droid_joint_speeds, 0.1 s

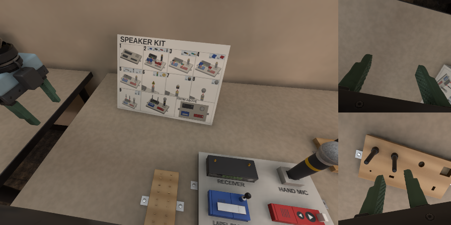R joints 121 68 -85 70 -92 96 -29, 529 -571 144, 0 0 -100, 51 -86 0, 30. L joints 133 73 -85 120 102 -103 -42, 415 360 212, 0 0 -100, 100 0 0, 69. Torso joints 363. Base. Camera 207 10 482, 66 9 -75, 13 -99 0

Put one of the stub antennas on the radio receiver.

[-0.07, 0.00, -0.01, 0.01, 0.00, -0.08, 0.01, 0.73, 0.00, 0.00, 0.00, 0.00, 0.00, 0.00, 0.00, 0.37, 0.000, 0.000, 0.000, 0.00]
